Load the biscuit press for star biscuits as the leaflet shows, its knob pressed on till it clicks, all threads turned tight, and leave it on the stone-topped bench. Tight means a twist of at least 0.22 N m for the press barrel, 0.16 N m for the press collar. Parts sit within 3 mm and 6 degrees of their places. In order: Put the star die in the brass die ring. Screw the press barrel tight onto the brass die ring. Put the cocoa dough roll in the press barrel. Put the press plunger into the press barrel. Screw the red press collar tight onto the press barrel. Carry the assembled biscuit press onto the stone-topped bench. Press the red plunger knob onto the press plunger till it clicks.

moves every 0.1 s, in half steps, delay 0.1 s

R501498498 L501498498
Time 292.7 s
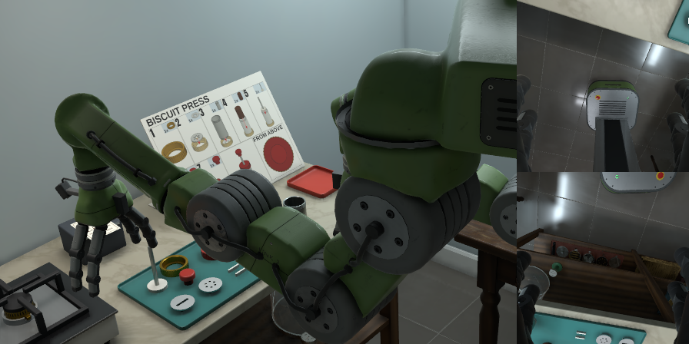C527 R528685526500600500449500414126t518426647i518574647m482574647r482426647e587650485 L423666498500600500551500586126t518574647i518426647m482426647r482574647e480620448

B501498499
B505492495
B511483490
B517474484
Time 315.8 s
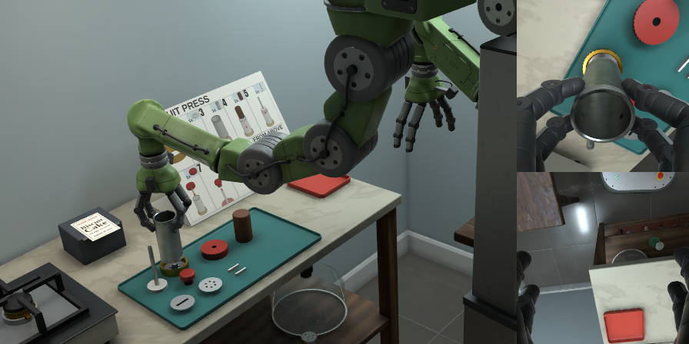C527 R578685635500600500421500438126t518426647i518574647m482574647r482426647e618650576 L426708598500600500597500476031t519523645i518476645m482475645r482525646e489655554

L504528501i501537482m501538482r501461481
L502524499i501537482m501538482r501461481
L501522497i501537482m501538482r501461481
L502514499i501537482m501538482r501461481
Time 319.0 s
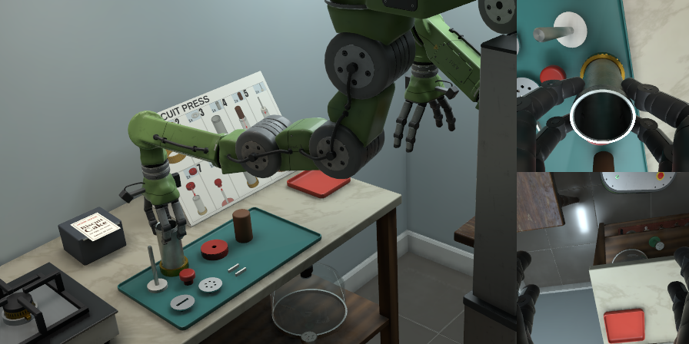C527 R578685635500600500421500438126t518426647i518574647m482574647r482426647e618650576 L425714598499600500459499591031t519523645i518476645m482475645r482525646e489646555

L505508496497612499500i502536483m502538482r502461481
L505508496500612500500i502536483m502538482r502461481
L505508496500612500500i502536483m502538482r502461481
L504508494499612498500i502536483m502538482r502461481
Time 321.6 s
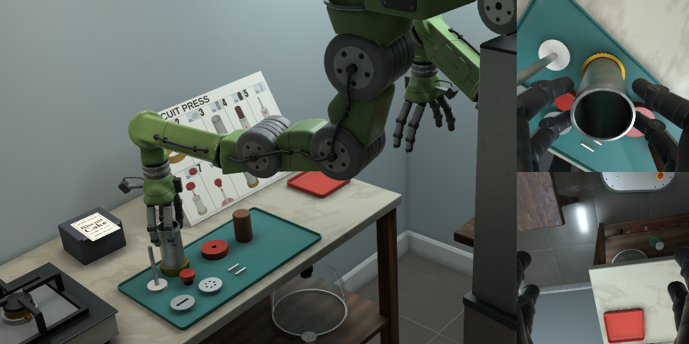C527 R578685635500600500421500438126t518426647i518574647m482574647r482426647e618650576 L426714598500600500500500600053t518534647i518465647m482466647r482534647e490646554

L502498499500390500500
L501498497498390501500
L502500499498392501500
L502498499500392500500
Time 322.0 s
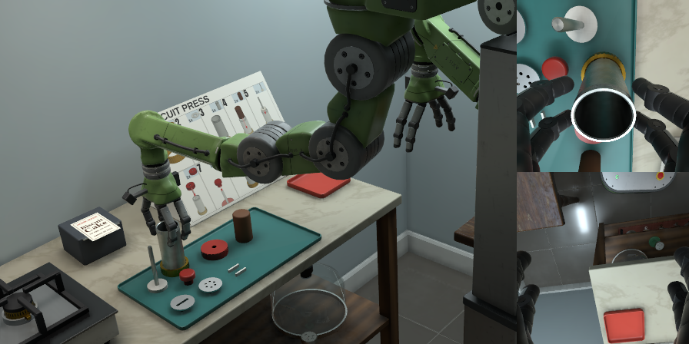C527 R578685635500600500421500438126t518426647i518574647m482574647r482426647e618650576 L426714598500600500429500571053t518534647i518465647m482466647r482534647e490649554

L502498499500392500500
L502498499500390500500
L502500499500390500500
L502498499500392500500
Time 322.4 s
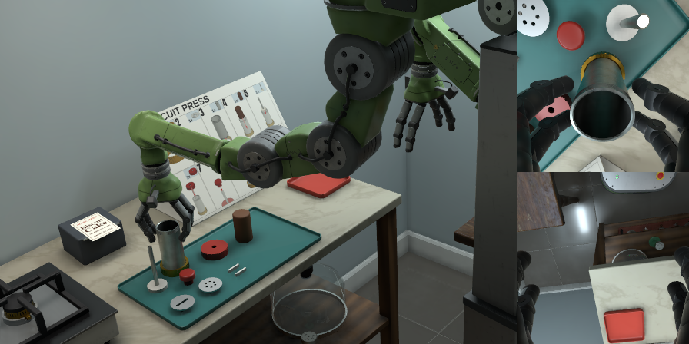C527 R578685635500600500421500438126t518426647i518574647m482574647r482426647e618650576 L426714598500600500400500500053t518534647i518465647m482466647r482534647e490651554

L502498499500392500500
L502498499500392500500
L504498499500392500500
L501498497500392500500
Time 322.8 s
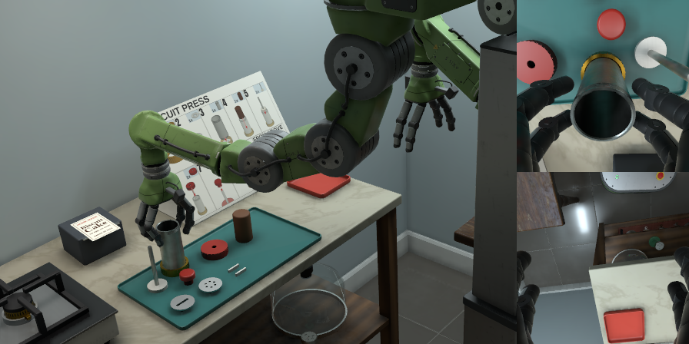C527 R578685635500600500421500438126t518426647i518574647m482574647r482426647e618650576 L426714598500600500428500430053t518534647i518465647m482466647r482534647e489654554

L502498499500392500500
L502498499500390500500
L504500499498390501500
L501498497498392501500
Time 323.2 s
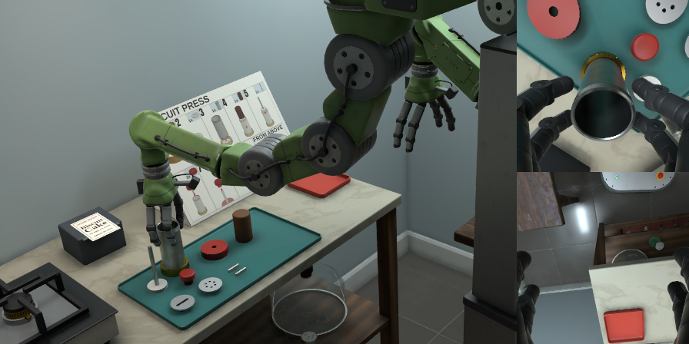C527 R578685635500600500421500438126t518426647i518574647m482574647r482426647e618650576 L426714598500600500488500401053t518534647i518465647m482466647r482534647e489656554

L502498499501392502500
L502498499501392502500
L502498499500392500500
L502498499500404500500t500494500i500506500m500506500r500494500
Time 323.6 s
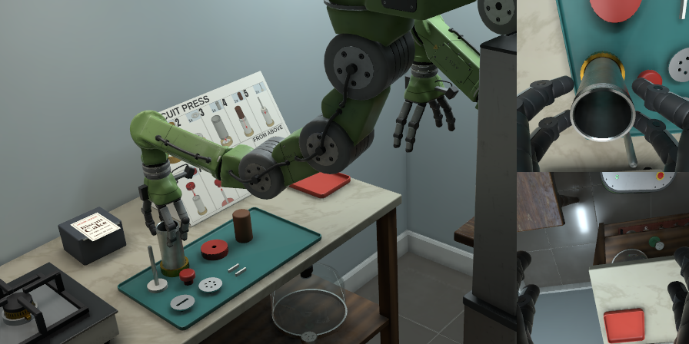C527 R578685635500600500421500438126t518426647i518574647m482574647r482426647e618650576 L426714598500600499568500427053t518534647i518465647m482466647r482534647e490657554

L504500499500424500500t500489500i500511500m500511500r500488500
L504498499501450502500t500489500i500512500m500512500r500488500
Lt500492498i500512497m500512497r500488497
Lt500484494i500525491m500525491r500476491
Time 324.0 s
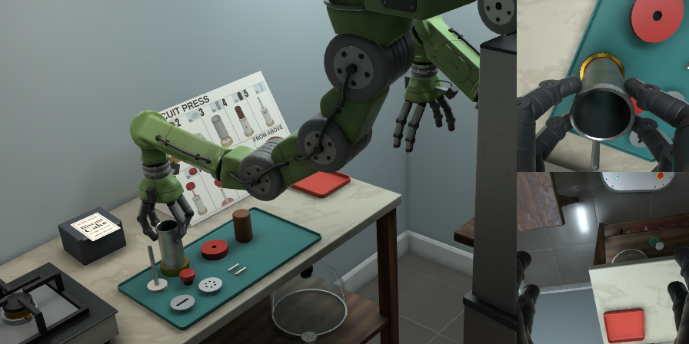C527 R578685635500600500421500438126t518426647i518574647m482574647r482426647e618650576 L426714598500600500595500467038t518526647i518473647m482473647r482526648e489658555

L502498499500500500500t500474488i500538481m500539481r500463481
L502502499t500473488i500539481m500539481r500461480
L502512499m500538481
L502516499500512500500i500538481
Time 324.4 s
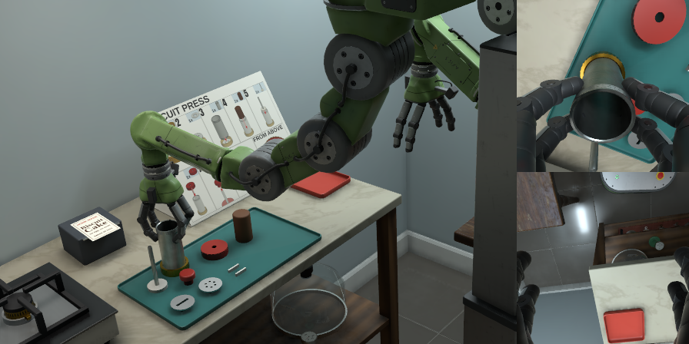C527 R578685635500600500421500438126t518426647i518574647m482574647r482426647e618650576 L426714598500600500595500468033t519524645i518475646m482475646r482525646e490658554

L501516497500534500500
L501516497499562498500
L501516497499590498500
L502514499499606498500
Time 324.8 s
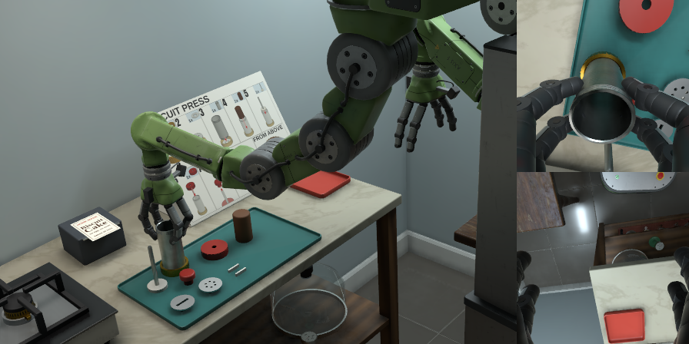C527 R578685635500600500421500438126t518426647i518574647m482574647r482426647e618650576 L426714598499600500585501447033t519523645i518475646m482475646r482524646e489658555

L503514497499612498500
L503514497499614498500
L503514497499614498500e504490499
L504514499498614501500e504488499
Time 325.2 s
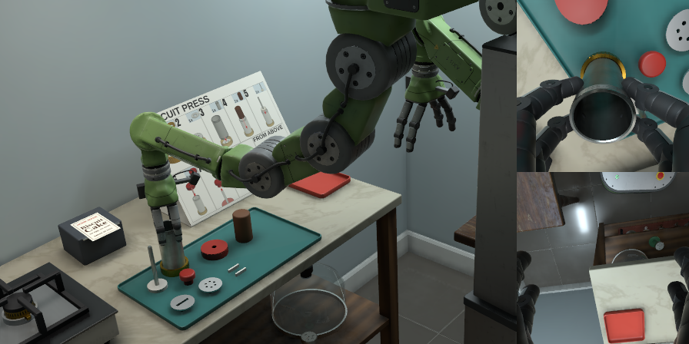C527 R578685635500600500421500438126t518426647i518574647m482574647r482426647e618650576 L426714598500600500515500401033t520524645i518475646m482476645r482525646e489657555

L504514499500614500500
L503514497499614498500
L503514497499614498500
L503514497497614499500
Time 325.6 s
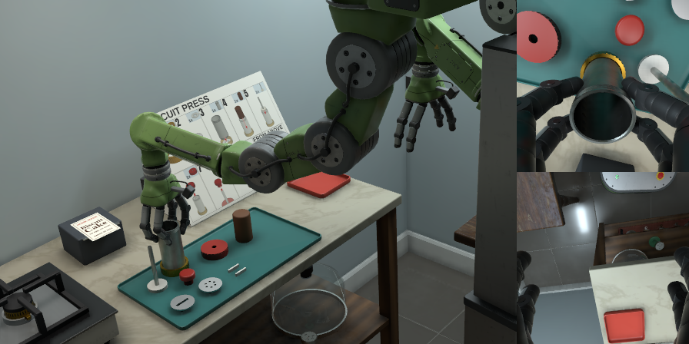C527 R578685635500600500421500438126t518426647i518574647m482574647r482426647e618650576 L426715598500600500440500420033t520524645i518475645m482476645r482525646e489654554

L503514497500614500500
L503514497499614498500
L503514497499614498500
L503514497497614499500
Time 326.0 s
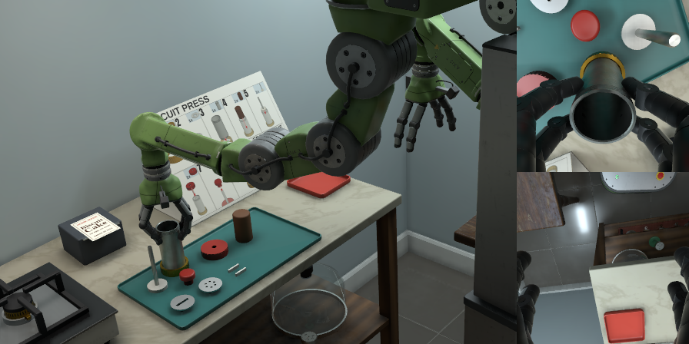C527 R578685635500600500421500438126t518426647i518574647m482574647r482426647e618650576 L426715598500600500401500488033t520524645i518475645m482476645r482525646e489653554

L503512497500614500500
L503512497500614500500
L503512497499614498500
L503512497497614499500
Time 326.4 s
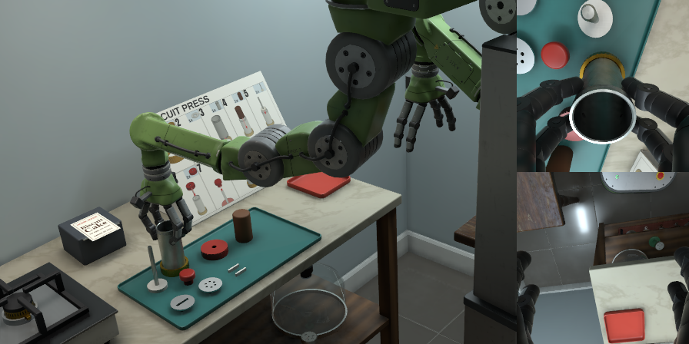C527 R578685635500600500421500438126t518426647i518574647m482574647r482426647e618650576 L426715598500600500422499563033t520524645i518475645m482476645r482525646e489651554

L503512497500614500500
L503512497500614500500
L503512497499612498500t498475489i501538482m501537482r501462481e500484500
L503512497497614499500i501538482m501537482r501462482
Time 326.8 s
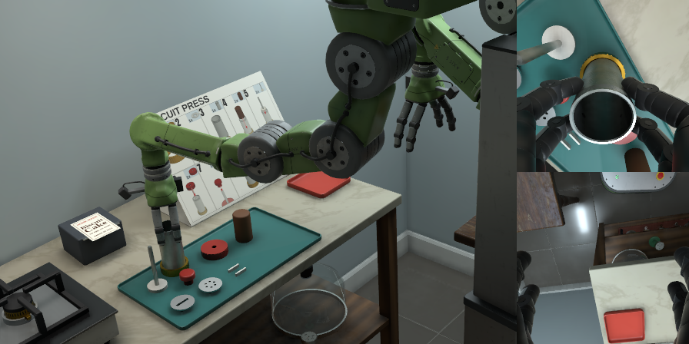C527 R578685635500600500421500438126t518426647i518574647m482574647r482426647e618650576 L426715598499600500491500600033t520524645i518475645m482476645r482525646e490649554

L503512497499614498500i501538482m501537482r501462482
L503512497500614500500i501538482m501537482r501462482
L503512497500614500500i501538482m501537482r501462482
L503512497499602498500i501538482m501537482r501462482
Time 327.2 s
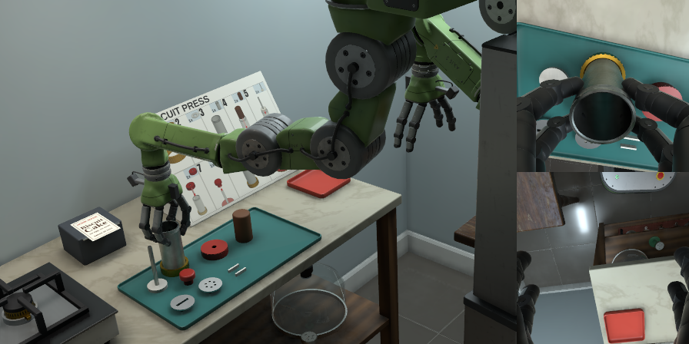C527 R578685635500600500421500438126t518426647i518574647m482574647r482426647e618650576 L426715598499600500565500576033t519524645i518475646m482475645r482525646e489645555

L503512497499580498500i501538482m501537482r501462482
L503512497500552500500i501538482m501537482r501462482
L503512497500526500500i501538482m501537482r501462482
Li502538482m502537482r502462482
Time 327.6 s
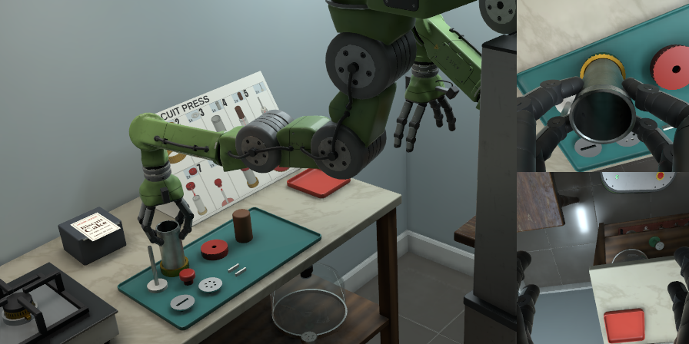C527 R578685635500600500421500438126t518426647i518574647m482574647r482426647e618650576 L426715598499600500593500536033t519524645i518475646m482475645r482525646e489644555

Li502538482m502537482r502462482
Li502538482m502537482r502462482
L503506497t500487495i501521493m501520493r501479493
L503498497t501500500i500501500m500501500r500499500
L503494497t500501500i500499500m500499500r500501500
Lt499501500i500499500m500499500r500501500
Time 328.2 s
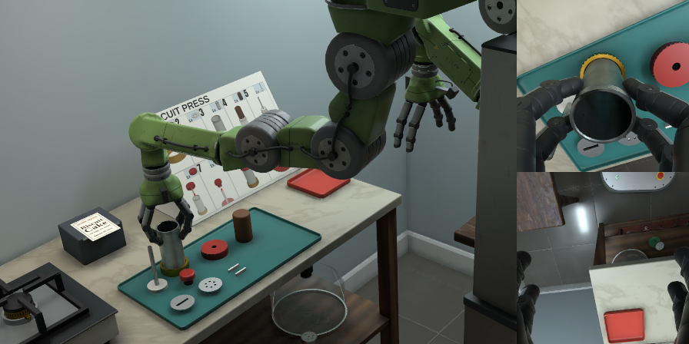C527 R578685635500600500421500438126t518426647i518574647m482574647r482426647e618650576 L426715598500600500594500534035t519525645i518474646m482475646r482526646e489643554

Lt499501500i500499500m500499500r500501500
Lt500502500i500498500m500498500r500502500
L502496499500488500500t500507500i500494500m500494500r500506500
L502498499500466500500t500508500i500493500m500493500r500507500
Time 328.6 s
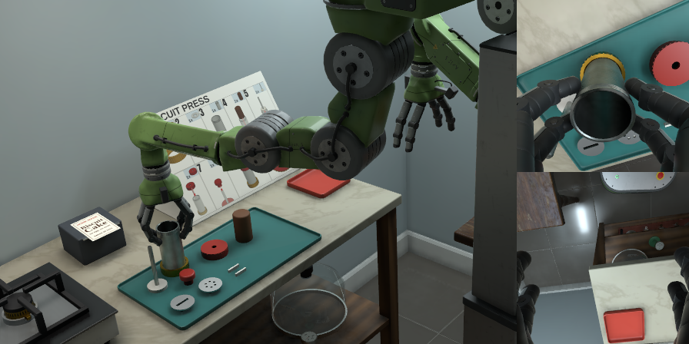C527 R578685635500600500421500438126t518426647i518574647m482574647r482426647e618650576 L426714598500600500594500534040t519528646i518472646m482472646r482528646e490643554

L502498499500438500500t499505500i500495500r500505500
L502500499500410500500m500498500
L502500499500392500500t500500501
L502498499500386500500m500500501
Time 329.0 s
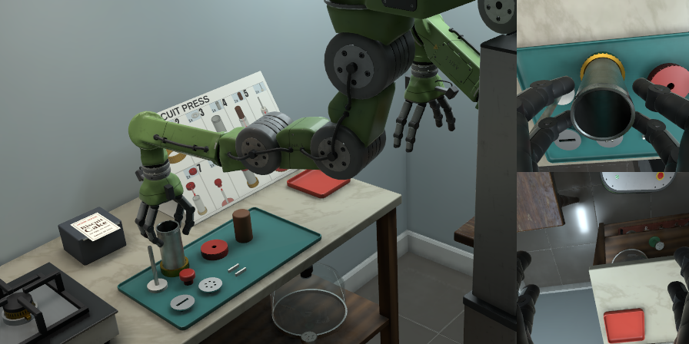C527 R578685635500600500421500438126t518426647i518574647m482574647r482426647e618650576 L426714598500600500572500569052t518534646i518466646m482466646r482534646e489645554

L502498499500386500500
L502498499498386501500
L502498499498386501500
L502498499500386500500
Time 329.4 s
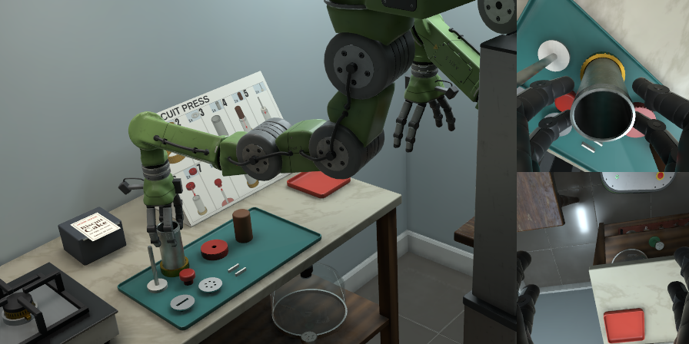C527 R578685635500600500421500438126t518426647i518574647m482574647r482426647e618650576 L426714598500600500500500600052t519534647i518466646m482466647r482534646e490648554

L504500499500386500500
L503498497500386500500
L502498499501386502500
L502498499500386500500
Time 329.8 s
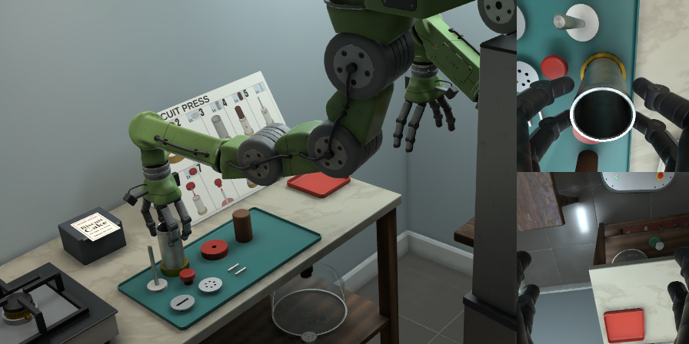C527 R578685635500600500421500438126t518426647i518574647m482574647r482426647e618650576 L426714598500600500427500568052t519534647i518466646m482466647r482534646e490650554

L502498499500386500500
L502498499500386500500
L502500499500386500500
L502498499500386500500
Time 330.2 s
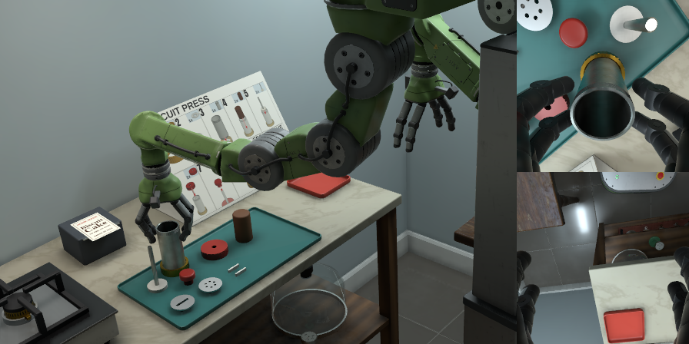C527 R578685635500600500421500438126t518426647i518574647m482574647r482426647e618650576 L426714598500600500400500493052t519534647i518466646m482466647r482534646e490653554

L501498497500398500500t500494500i500505501m500506500r500495501
L502498499500420500500t500489500i500511501m500512500r500489501
L502498499500448500500t500488500i500512500m500512500r500488500
L504498499500476500500t500496499i500506499m500507499r500494499
